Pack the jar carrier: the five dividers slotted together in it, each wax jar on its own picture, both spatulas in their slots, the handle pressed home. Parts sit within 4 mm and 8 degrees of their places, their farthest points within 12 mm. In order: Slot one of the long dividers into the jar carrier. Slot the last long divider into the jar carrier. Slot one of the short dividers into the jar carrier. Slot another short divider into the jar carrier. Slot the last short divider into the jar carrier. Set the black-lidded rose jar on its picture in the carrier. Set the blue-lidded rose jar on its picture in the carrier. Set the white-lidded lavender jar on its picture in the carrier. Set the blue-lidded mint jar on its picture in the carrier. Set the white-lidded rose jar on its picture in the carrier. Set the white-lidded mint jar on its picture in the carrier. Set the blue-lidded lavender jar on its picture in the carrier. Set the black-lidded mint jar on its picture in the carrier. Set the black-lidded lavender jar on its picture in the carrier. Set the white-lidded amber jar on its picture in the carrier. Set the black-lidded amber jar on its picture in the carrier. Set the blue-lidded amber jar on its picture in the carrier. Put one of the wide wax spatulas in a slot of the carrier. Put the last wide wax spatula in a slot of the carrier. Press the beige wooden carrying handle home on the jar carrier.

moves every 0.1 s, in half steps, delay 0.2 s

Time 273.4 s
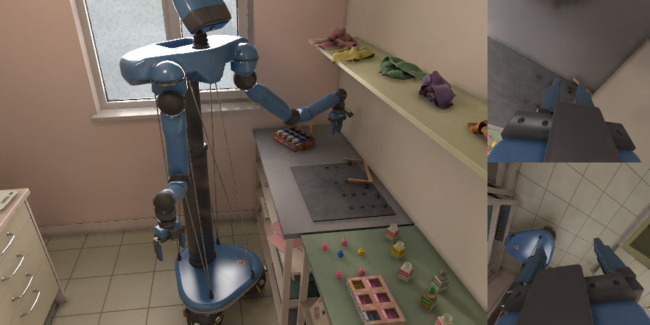C531 R421749506500600493429495429094e421719585 L631731725501600501589499545034e559690697

L544500402498506499500
L544500402500506500500
L542500400500504500500
L544498402500504500500
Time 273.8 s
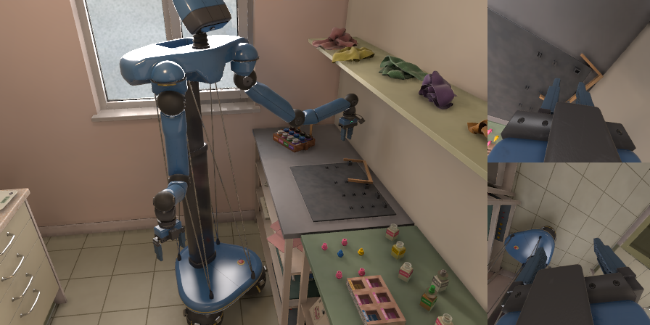C531 R421749506500600493429495429094e421719585 L641730703500600500591500541034e564688687

L544500402498506499500
L539502411498506499500
L534504420
L527506435500502500500
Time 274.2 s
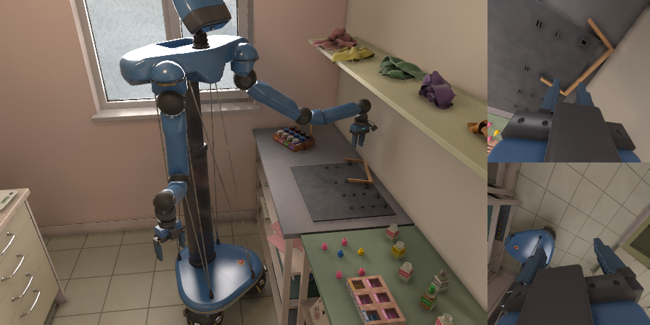C531 R421749506500600493429495429094e421719585 L651731681500600500593500537034e571680677

L522510451
L514512470
L507512485
L502508494
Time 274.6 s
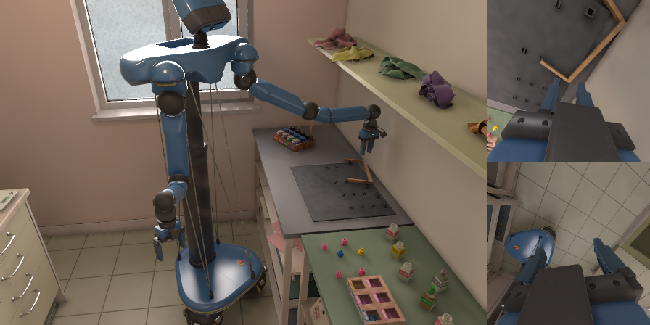C531 R421749506500600493429495429094e421719585 L657732666500600501594500535034e578670669

hold
hold
hold
hold
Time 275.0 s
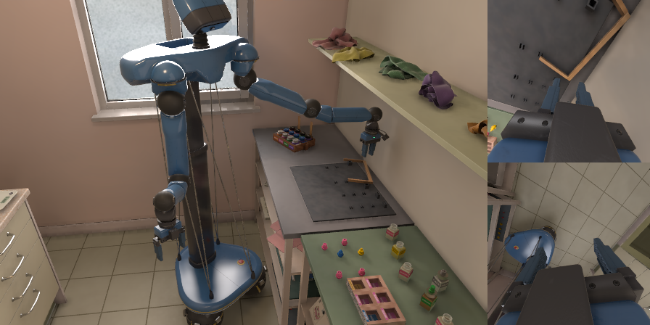C531 R421749506500600493429495429094e421719585 L658734664500600500594500535034e579667668

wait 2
L498502499500502500500
L495506496498506499500
L494510495500516497500
L491512495500526497494
L489512494500534497500
